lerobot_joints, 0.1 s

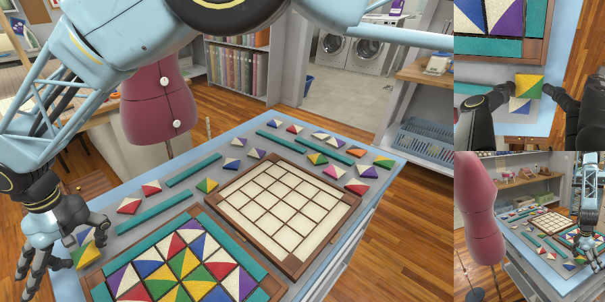R joints 2 74 9 54 -10 52 -49, 941 25 54, 0 0 -100, 56 83 0, 52, tips 0 -40 176, 30 115 165, 0 36 178, -30 120 161. Torso joints 663. Base. Camera 499 240 563, 22 -78 -58, -97 -24 -5
{"j1.pos": 2.2, "j2.pos": 74.0, "j3.pos": 8.6, "j4.pos": 54.4, "j5.pos": -10.5, "j6.pos": 52.1, "j7.pos": -49.4, "grip.pos": 34, "thumb_x.pos": 0.0, "thumb_y.pos": -39.6, "thumb_z.pos": 176.1, "index_x.pos": 30.3, "index_y.pos": 115.4, "index_z.pos": 164.8, "middle_x.pos": 0.0, "middle_y.pos": 36.0, "middle_z.pos": 178.0, "ring_x.pos": -30.3, "ring_y.pos": 119.6, "ring_z.pos": 161.2, "t1.pos": 663.4, "forward.pos": 0.0, "left.pos": 0.0, "turn_left.pos": 0.0}

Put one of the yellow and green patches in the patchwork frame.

{"j1.pos": 3.1, "j2.pos": 69.4, "j3.pos": 7.6, "j4.pos": 62.0, "j5.pos": -9.3, "j6.pos": 49.2, "j7.pos": -45.2, "grip.pos": 25, "thumb_x.pos": 0.0, "thumb_y.pos": -36.1, "thumb_z.pos": 175.8, "index_x.pos": 30.3, "index_y.pos": 118.4, "index_z.pos": 162.4, "middle_x.pos": 0.0, "middle_y.pos": 32.1, "middle_z.pos": 177.5, "ring_x.pos": -30.3, "ring_y.pos": 113.2, "ring_z.pos": 165.8, "t1.pos": 663.4, "forward.pos": 0.0, "left.pos": 0.0, "turn_left.pos": 0.0}
